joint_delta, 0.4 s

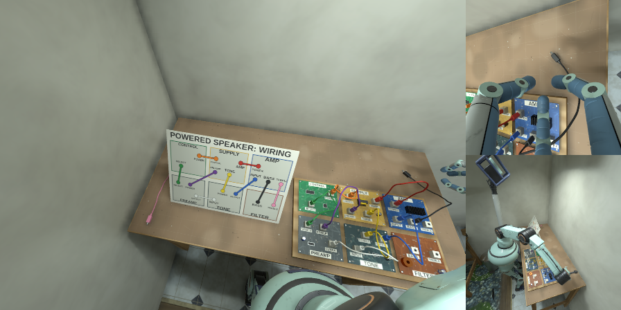R joints 55 62 57 42 69 52, 488 -448 140, 44 39 -81, -45 -69 -57, 27, tips 0 -21 146, 19 10 147, -19 11 147. Torso joints 316. Base. Camera 37 224 754, 53 11 -84, 20 -98 0

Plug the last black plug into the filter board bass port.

R488595452572454605501t500500500i500500500m500500500
